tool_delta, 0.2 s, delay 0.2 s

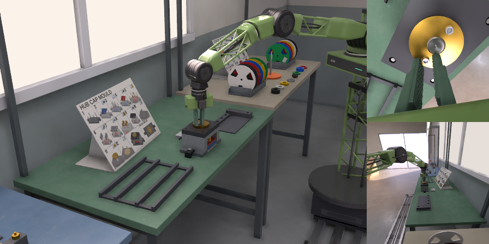R 56 677 1650, 0 100 0, 94 0 33, 16. Base. Camera 788, -1 37 93, 100 2 0

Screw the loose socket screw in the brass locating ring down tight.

R501500500500500506499 B500500499
